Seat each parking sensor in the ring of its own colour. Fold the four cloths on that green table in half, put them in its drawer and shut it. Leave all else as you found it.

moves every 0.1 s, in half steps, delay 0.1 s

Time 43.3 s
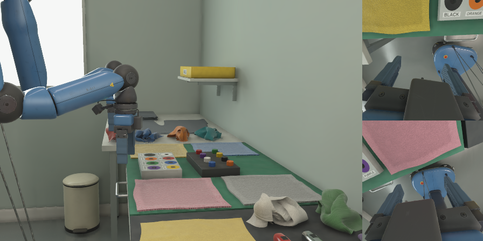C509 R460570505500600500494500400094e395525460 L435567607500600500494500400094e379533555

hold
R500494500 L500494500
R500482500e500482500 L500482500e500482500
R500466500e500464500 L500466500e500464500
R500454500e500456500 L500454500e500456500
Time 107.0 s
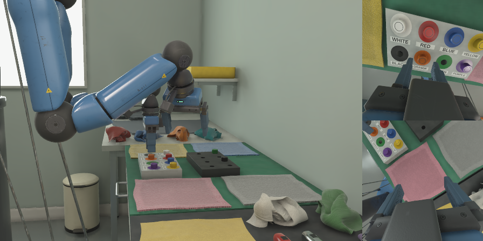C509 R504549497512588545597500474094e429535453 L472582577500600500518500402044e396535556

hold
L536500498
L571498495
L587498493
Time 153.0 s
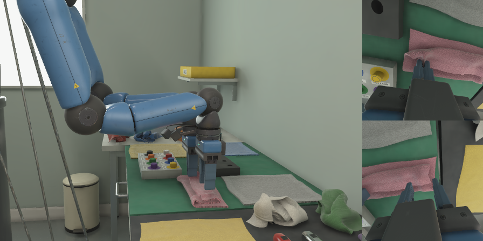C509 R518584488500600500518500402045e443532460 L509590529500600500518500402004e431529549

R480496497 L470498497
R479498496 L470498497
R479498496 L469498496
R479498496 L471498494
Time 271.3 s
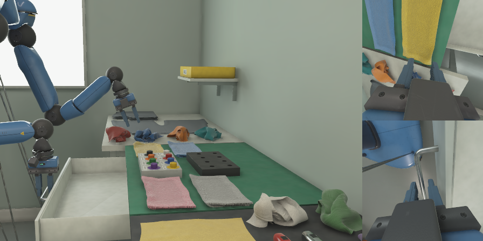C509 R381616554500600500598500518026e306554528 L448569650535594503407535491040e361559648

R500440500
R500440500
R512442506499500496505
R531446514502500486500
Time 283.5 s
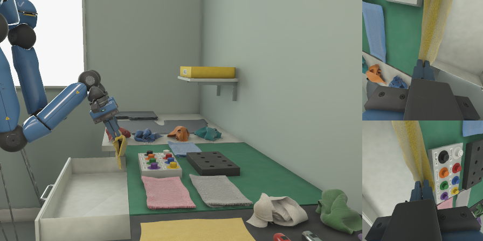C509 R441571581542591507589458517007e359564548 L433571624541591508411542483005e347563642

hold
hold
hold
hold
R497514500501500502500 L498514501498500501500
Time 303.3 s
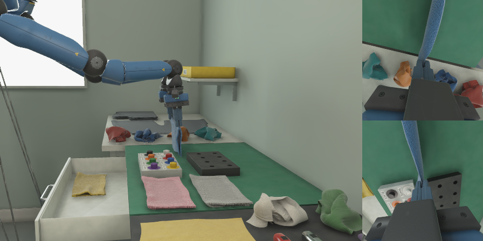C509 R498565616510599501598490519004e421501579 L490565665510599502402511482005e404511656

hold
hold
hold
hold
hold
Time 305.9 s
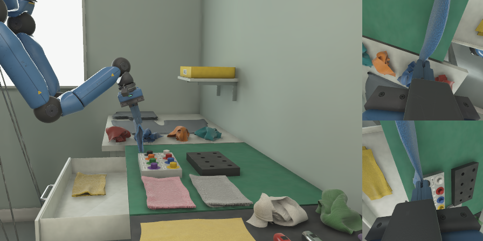C509 R457561609530595506594470517003e382543566 L449563657530595506406530482005e362546650

R455498493499500496500 L454500492501500494500
R456498491499500496500 L456498491501500494500
R457500482501500494500 L458500481502500496500
R458504471 L458502471502500496500
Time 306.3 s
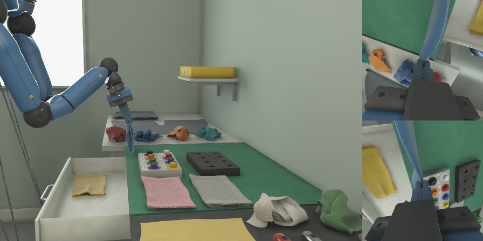C509 R447560607533594506593466517003e373547562 L439562655534594506408534482005e352550649

R459504465502500496500 L460502467501500494500
R464504465502500496500 L464504465
R475506459 L473506458
R487510452 L486510451
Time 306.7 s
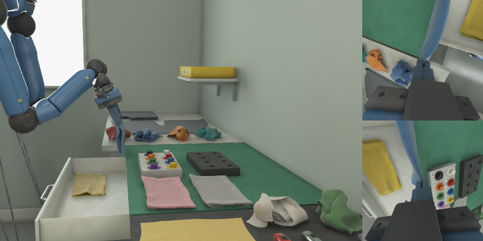C509 R439561600537593507591463516003e364550555 L431563648537593507409537483005e342552648

R492512449 L495512449
R493512448 L495512449
R499516448 L499516448
R506520451498500501500 L505520449
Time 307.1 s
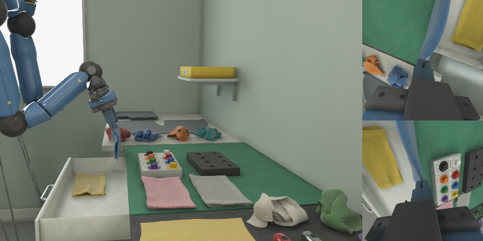C509 R436564589536593507591463516003e358552549 L429565637536593507409537483005e340552646

R509522451 L509522451498500501500
R508522454498500501500 L509520456
R504512472 L506512471
R501504492
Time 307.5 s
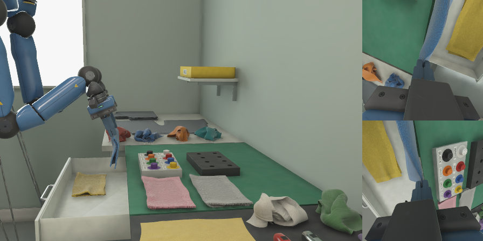C509 R438568579535593507592464517003e354552545 L430570626535593507408536482005e341552644

L500500500500500500500
hold
hold
R500498500 L500498500
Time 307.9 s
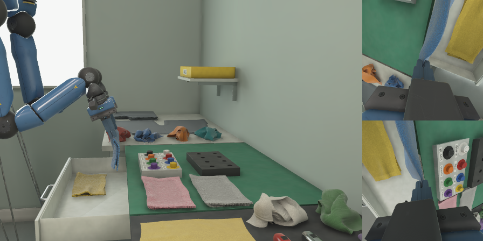C509 R438569578535593506592464517003e353553545 L430571625535593507408536482005e342552644

hold
hold
hold
hold
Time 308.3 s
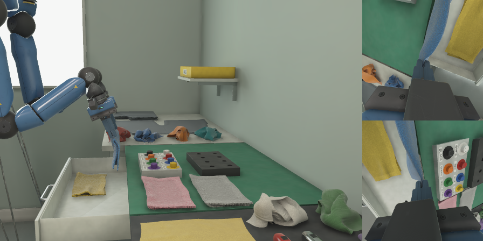C509 R438569578535593506592464517003e353553545 L430571625535593507408536482005e342552644

hold
hold
hold
hold
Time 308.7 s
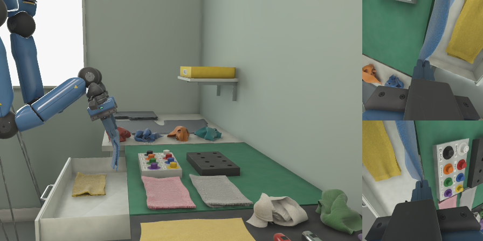C509 R438569578535593506592464517003e353553545 L430571625535593507408536482005e342552644

hold
hold
hold
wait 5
R503512500 L503512500
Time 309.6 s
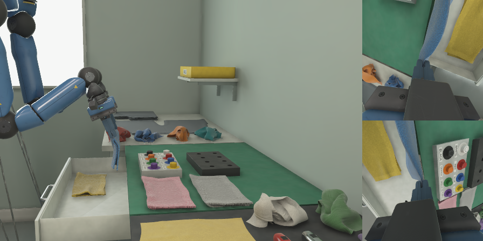C509 R438569578535593506592464517003e353553545 L430571625535593507408536482005e342552644

R508526501 L507526502
R508530501501500502500 L508530501498500501500
R508530501500500503500 L508530501
R508530501 L508528501501500502500
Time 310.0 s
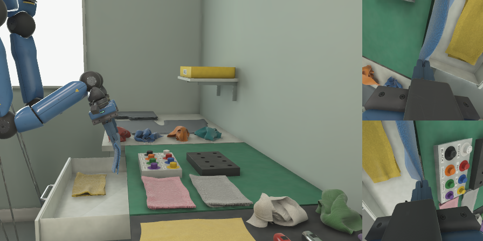C509 R439573578535594507592465517003e353553545 L431575625535594506408535482005e341552644

R508528501 L507528502
R503530500 L504530502500500500500
R500532500501500502500 L500532500498500501500
R500532500500500503500 L500534500
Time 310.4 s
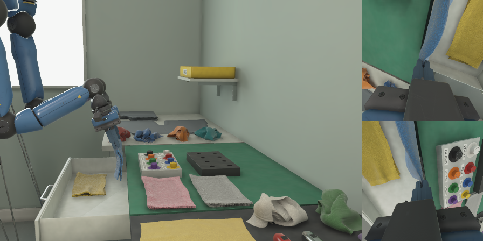C509 R441580578534594506592466517003e352553544 L433582626534594507408534482005e341552645

R499532498 L498532501500500503500
R492530499 L492530499
R483526498 L485528496
R480524497 L482524496
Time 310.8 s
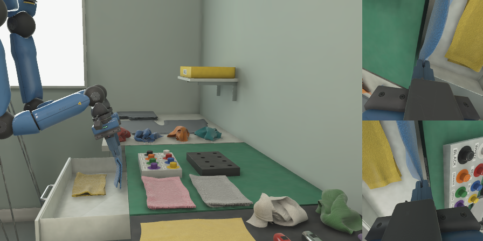C509 R440587578532594506593467517003e350553544 L432589626532595506407532482005e339552645

R480524497 L480522497
R476526495 L476524495
R474526495 L474526495500502497500
R472526496502500499500 L472524496
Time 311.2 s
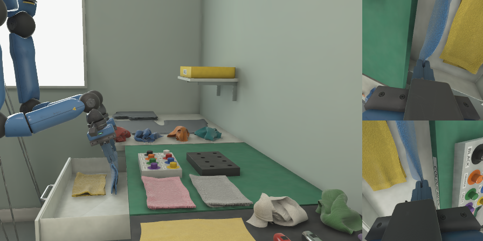C509 R436593577533594506593467517003e345553541 L428595625532595506407532482005e335552646

R470524497500500497500 L472524496500500497500
R469524496 L471524494
R470524493 L472522493
R471526494 L474522495
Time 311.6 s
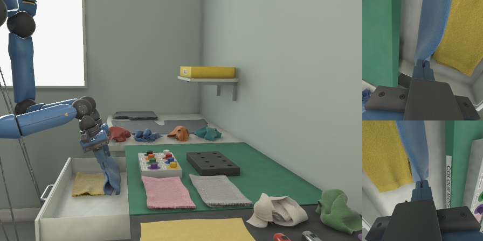C509 R429599576534594506592466517003e338552538 L422600624534594507408534483005e328553649

R469526496 L474524495
R469524496 L472524496
R471522494 L471520494
R471522494 L471520494
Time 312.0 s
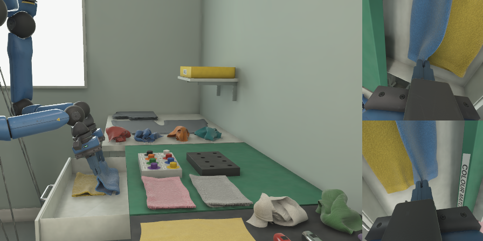C509 R423604575534594506592466517003e332551534 L416605622534594506408534483005e323553651

R471522494 L472518496
R471520494 L472518496
R474516495 L474514495
R474516495 L474514495
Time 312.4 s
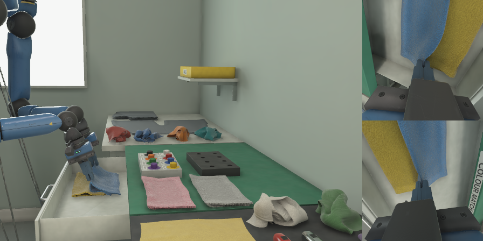C509 R416609574534594506592466517003e327550531 L410610621534594507408534483005e318552653

R472514496 L474512495
R466512495501500504500 L468510494498500504500
R464508495500500507500 L465508494498500507500
R475506496 L476504495
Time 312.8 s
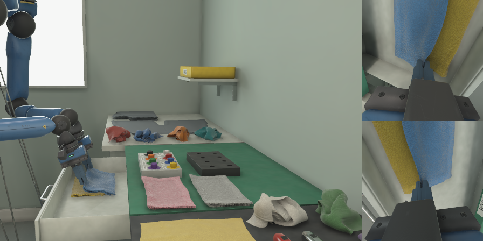C509 R410612573532594506593467517003e323548528 L403612620533594506407533483005e315551656

R492502499 L492502499
hold
hold
hold
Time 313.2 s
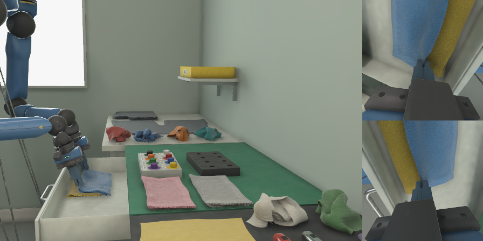C509 R407613572531595506593469517003e322547526 L400613620531595506407531482005e314551657

hold
R500500500498500501523 L500498500500500500521
hold
R500500500500500500500 L500500500
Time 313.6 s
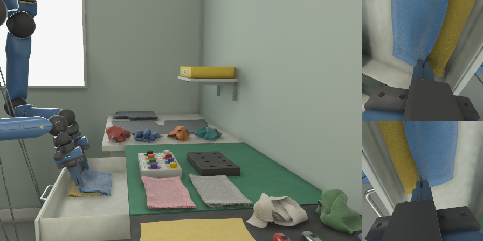C509 R407613572530595506594469517003e322548526 L400613620531595506407531482005e314551657

hold
hold
hold
R499498498
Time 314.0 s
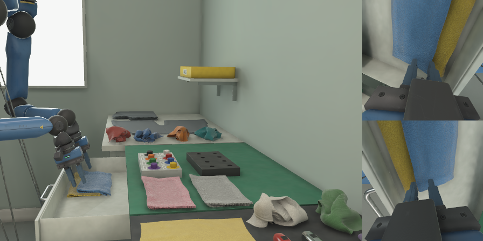C509 R407613572530595506594469517026e322548526 L400613620531595506407531482026e314551657

R496492498500500503500 L497492500500500503500
R493484500499500506500 L492482499499500506500
R493478500499500506500 L490478497499500506500
R492478499499500506504 L492478499500500507505
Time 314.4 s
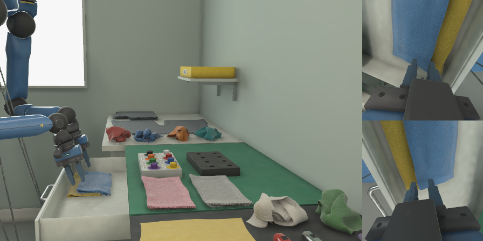C509 R406611572528596505594472517026e322548526 L399611619528596505406529482026e314551657

R497472500499500506500 L497472500499500506500
R506464501498500504509 L503464500498500504509
R511458502500500503500 L504460502
R511458502500500503500 L507458502500500503500
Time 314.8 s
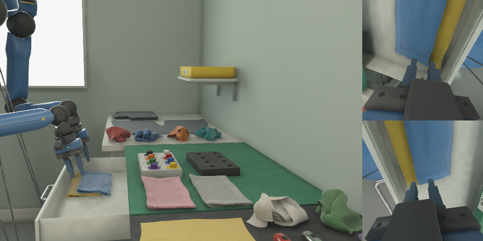C509 R406604572525597504595475517030e323548527 L399604619525597504405525482034e315551656

R525454504 L522454503
R545448507 L542448506
R556444511 L552444509
R557444510 L553444511
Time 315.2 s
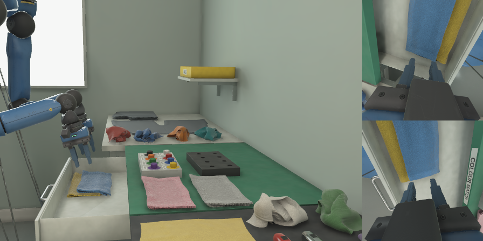C509 R413593573524597505595476517035e328550532 L405593620524597504405524482035e319552653

R554444509 L553444511
R553444511 L550446510
R535462506 L532462506
R514486502 L511486502
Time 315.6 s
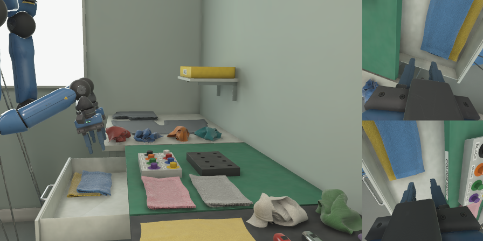C509 R425581575524597505595476517035e342553540 L416581623524597504405524482035e331553647

hold
L500498500
hold
L500500500
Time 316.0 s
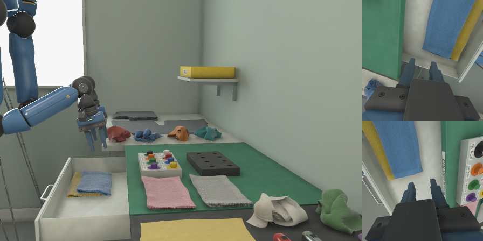C509 R425581575524597504595476517035e344553541 L417580623524597504405524482035e333553647

B500499500
B500495500
B500487500
B500479500
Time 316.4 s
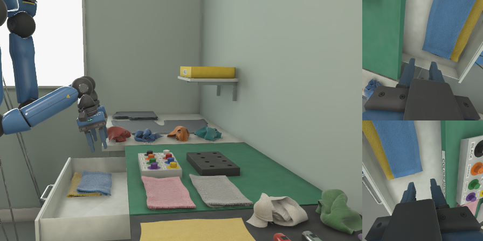C509 R425581574524597504595476517035e344553540 L417581622524597504405524482035e333553646

B500472501
B500466501
B500460500
B500455500
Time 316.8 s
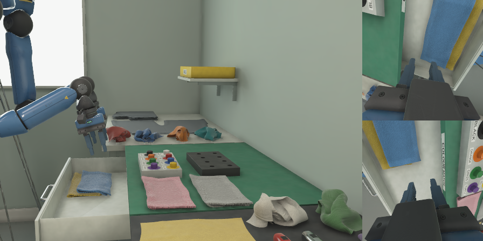C509 R428581561524597504595476518035e346553529 L419581608524597504405524482035e335553634

B500451501
B501447501
B501444501
B500442501
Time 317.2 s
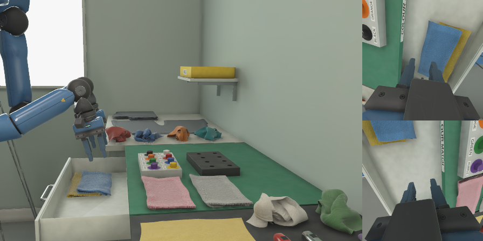C509 R432581540524597504595476518035e350553508 L423581587524597504405524482035e339553613

B500441501
B500440500
B500442500
B500444501
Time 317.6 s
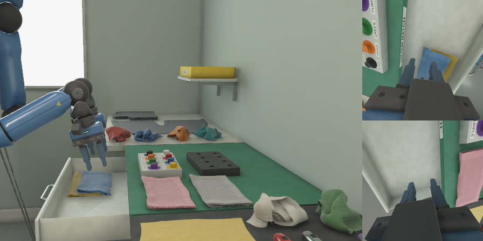C509 R437581514524597505595476518035e355553482 L428581561524597504405524482035e344553588

B501447501
B501450501
B500455501
B500460500
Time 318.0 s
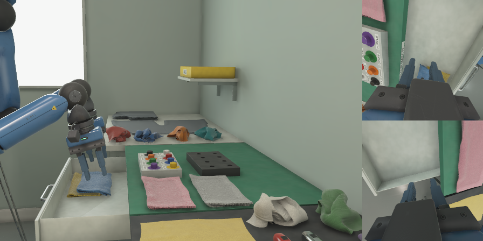C509 R442581492524597505595476518035e360553459 L433581539524597504405524481035e348553565

B500466500
B500473501
B500480500
B500487500
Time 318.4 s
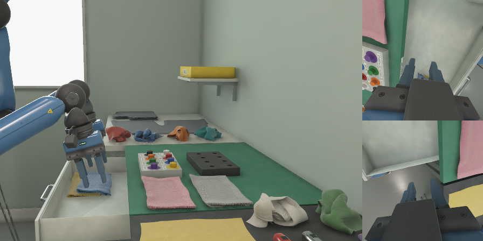C509 R444581478524597505595476518035e363553444 L435580525524597505405524481035e351553550

hold
hold
hold
hold
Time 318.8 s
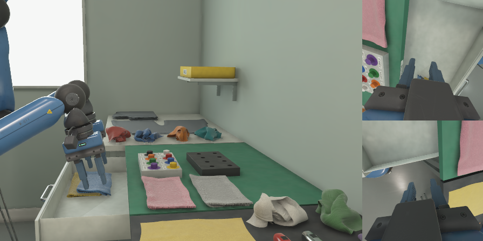C509 R444581476524597505595476518035e363553441 L435581523524597504405524481035e352553547

hold
hold
R530496507500500503500 L530494507500500503500
R562490516 L562490519
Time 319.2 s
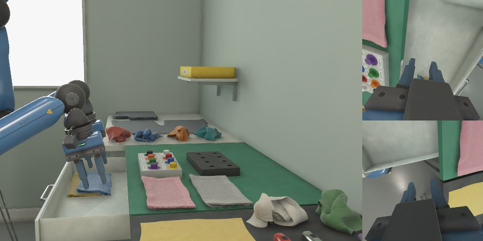C509 R445581476523597505595476518035e363553441 L436580523523597504405524481035e352553547

R574490519499500506500 L575490524501502504500
R575492517499502506500 L576492521499502506500
R574498509499502506500 L575498507499500506500
R570506500499500506500 L572506493499500506500
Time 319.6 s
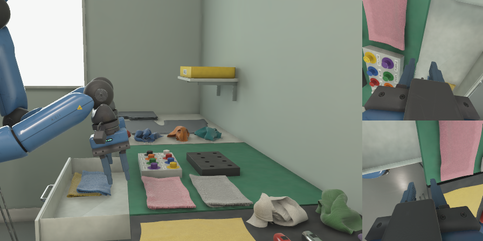C509 R461579480520598504596480518035e379552448 L452579528520598504404520482035e366551544

R570508497499500506500 L572508489499500506500
R566508498499500506500 L567508493499500506500
R542506499 L542506496
R514502499 L513502498
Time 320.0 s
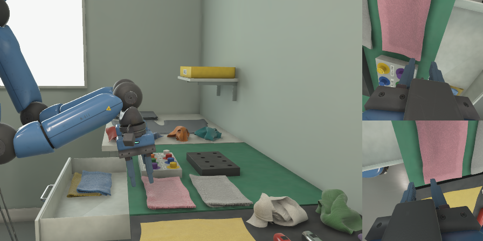C509 R476581480515599503597485518035e394548452 L467581526515599503403515482035e382545541

hold
hold
hold
hold
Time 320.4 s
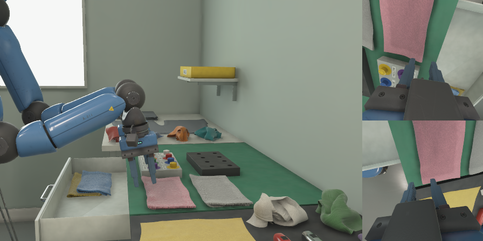C509 R476581480515599503597484518035e396547453 L467581526515599503403516482035e384545541

R506520501500500503500 L509520496500500503503
R508538501499500506503 L515538494499500506500
R510546500498500507500 L517546492499500508500
R509542498499500506500 L514542492
